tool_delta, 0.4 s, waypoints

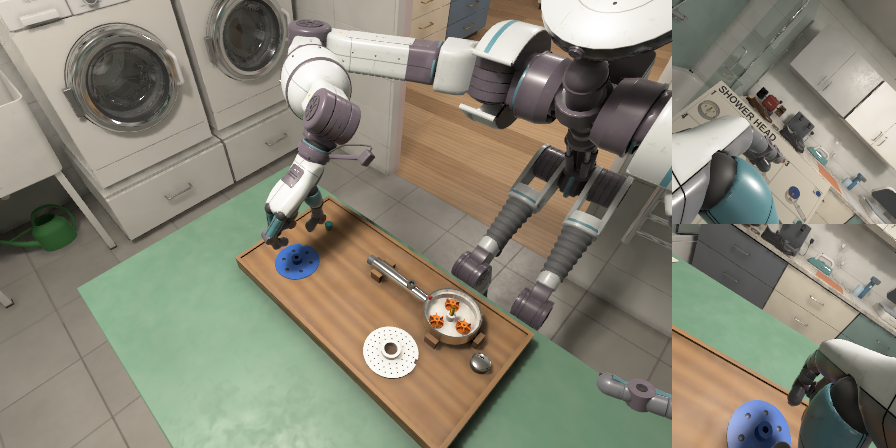R -109 607 560, -3 100 -2, -77 -4 -64, 27, tips 24 25 133, 25 91 135, 9 54 93. L 252 425 103, -94 19 27, 28 7 96, 119, tips 21 13 152, 30 -130 154, 6 -130 154. Camera 701, -3 71 70, 100 5 0

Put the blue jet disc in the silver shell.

R477508503500500500501t500500500i500501500m500500500 L500500500500500500500
